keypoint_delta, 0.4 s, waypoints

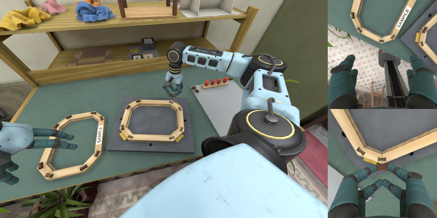R 52 454 480, -1 100 0, -91 0 42, 19, tips 18 -18 130, 19 17 131, -19 6 127, -19 -5 127. L -321 322 92, 0 100 0, 78 0 62, 112, tips 19 66 131, 19 -66 131, -19 -66 131, -19 66 131. Base. Head -39 52. Camera 1427, 0 79 62, 100 0 0

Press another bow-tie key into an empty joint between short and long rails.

R501538500486501507513501494t500514495i499476489m500490495r500511495 L501500500499499500499499500 B500500500
